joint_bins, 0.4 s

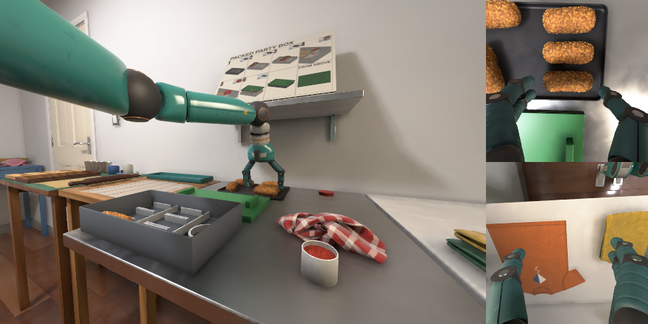R joints -57 104 106 96 -72 109 107, 379 -493 236, 0 0 -100, 0 100 0, 126, tips 0 -75 146, 12 74 147, -12 74 147. L joints 107 51 -69 67 -104 77 -51, 713 193 46, 32 0 -95, -3 -100 -1, 97, tips 0 58 145, 12 -56 147, -12 -56 147. Torso joints 372. Base. Head 24 4. Camera 177 37 161, 91 40 -7, 40 -92 0

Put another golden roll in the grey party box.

128 128 128 128 128 128 128 255 128 128 128 128 128 128 128 128 128 124 122 126 118 123 120 128 197 128 128 128 128 128 128 128 128 128 128 128 128 128 128 128
